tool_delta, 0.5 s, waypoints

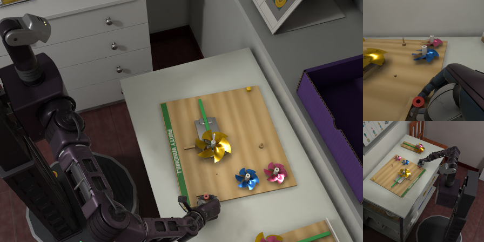R 74 1338 537, -12 72 68, 99 0 17, 7, tips 13 25 105, 13 52 106, 6 37 62, -8 34 55, -18 33 50. Base. Camera 1358, -1 85 53, 100 1 0

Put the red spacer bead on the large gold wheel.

R512500489500500500493t500506499i501494499m500500495r500500497l501500497 B500500500
